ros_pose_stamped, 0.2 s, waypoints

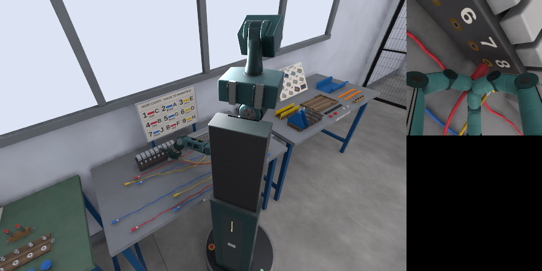R 156 560 45, 42 47 -78, 91 -29 31, 3, tips 0 -12 137, 5 3 134, -9 5 138. Base. Camera -661 -160 1030, 69 39 -62, 43 -90 -8
pose: {position: {x: 0.1560, y: 0.5600, z: 0.0447}, orientation: {x: -0.732, y: -0.595, z: -0.329, w: 0.054}}
gripper: {position: 0.0026}
thumb: {thumb_x: 0.0000, thumb_y: -0.0121, thumb_z: 0.1369}
index: {index_x: 0.0054, index_y: 0.0031, index_z: 0.1339}
middle: {middle_x: -0.0090, middle_y: 0.0052, middle_z: 0.1376}
base: {forward: 0.0000, left: 0.0000, turn_left: 0.000}

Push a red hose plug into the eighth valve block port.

pose: {position: {x: 0.1588, y: 0.5647, z: 0.0455}, orientation: {x: -0.731, y: -0.594, z: -0.331, w: 0.055}}
gripper: {position: 0.0000}
thumb: {thumb_x: 0.0000, thumb_y: -0.0061, thumb_z: 0.1329}
index: {index_x: 0.0014, index_y: 0.0006, index_z: 0.1313}
middle: {middle_x: 0.0000, middle_y: -0.0003, middle_z: 0.1306}
base: {forward: 0.0001, left: 0.0000, turn_left: 0.000}
